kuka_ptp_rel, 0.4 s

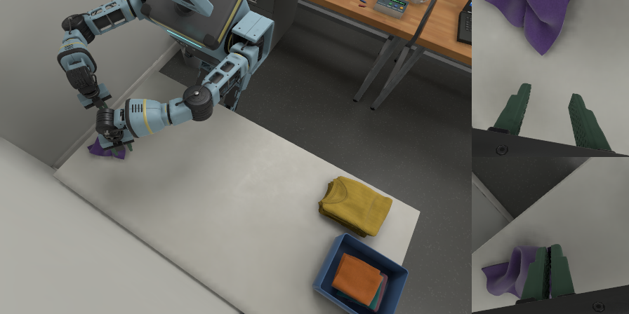R joints 110 36 -77 94 -96 99 -9, 542 -186 912, -1 -1 -100, -91 40 0, 5. L joints 121 4 -92 52 92 -83 -75, 646 18 918, 8 -9 -99, -83 54 -11, 46. Torso joints 383. Base. Camera 800 650 1898, -35 -22 -91, -54 84 1

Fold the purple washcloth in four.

R: PTP_REL {A1 -0.55, A2 0.46, A3 0.03, A4 2.15, A5 -0.09, A6 -0.09, A7 3.01}
R: GRIP(6.3)
L: PTP_REL {A1 0.05, A2 -0.16, A3 -0.08, A4 0.14, A5 -0.18, A6 -0.25, A7 -1.22}
